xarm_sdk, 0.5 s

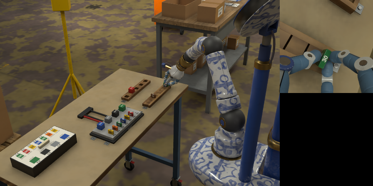R 550 -326 33, 57 0 -82, 0 -100 -1, 10, tips 0 -18 147, 12 7 147, -6 5 146. Base. Camera -268 1287 1023, 46 -73 -50, -86 -51 -3
arm.set_servo_cartesian([549.7, -326.4, 33.4, -179.6, -34.6, -0.4])
arm.set_gripper_position(62)
arm.move_thumb(0.0, -17.7, 146.9)
arm.move_index(11.7, 6.8, 146.6)
arm.move_middle(-6.4, 5.5, 146.1)
base.move(0.0, 0.0, 0.0)

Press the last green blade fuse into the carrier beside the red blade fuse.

arm.set_servo_cartesian([550.4, -325.2, 50.7, -179.5, -34.6, -0.4])
arm.set_gripper_position(193)
arm.move_thumb(0.0, 13.8, 126.3)
arm.move_index(-23.9, -13.4, 114.9)
arm.move_middle(25.5, -14.4, 113.2)
